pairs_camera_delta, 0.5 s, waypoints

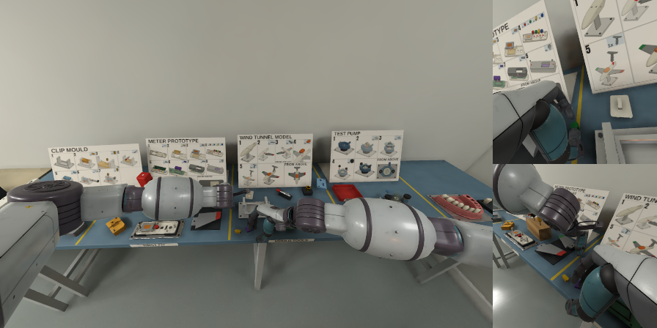R 37 265 639, -39 82 41, -41 -56 73, 34, tips 21 31 153, 30 86 154, 6 86 154. L -85 193 861, 14 69 71, 40 62 -68, 11, tips 24 -36 133, 26 -81 135, 9 -54 93. Base. Camera 687, 0 -79 -61

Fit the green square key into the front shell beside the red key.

R: position x=+0 y=+0 z=+0 grip=-1 thumb thumb_x=+0 thumb_y=+0 thumb_z=+0 | L: position x=+0 y=+0 z=+0 rotation rx=+0.1 ry=+0.0 rz=+0.0 grip=-6 thumb thumb_x=+0 thumb_y=-4 thumb_z=+0 index index_x=+1 index_y=+5 index_z=+0 middle middle_x=+0 middle_y=+0 middle_z=+0 | base forward=+0 left=+0 turn_left=+0.0
